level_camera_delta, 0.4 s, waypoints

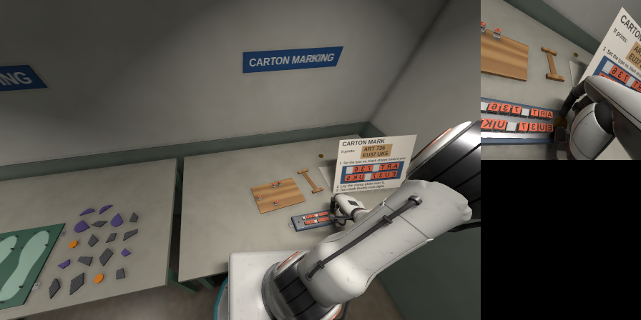R 454 802 360, 1 100 2, 25 -2 97, 9, tips 20 44 154, 27 86 156, 9 64 89, -14 61 80, -31 60 72. Base. Camera 826, 0 74 67, 100 0 0

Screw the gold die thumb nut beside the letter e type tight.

R500500500500501500502t500498500i500501500m500500500r500500499l500500500 B500500500
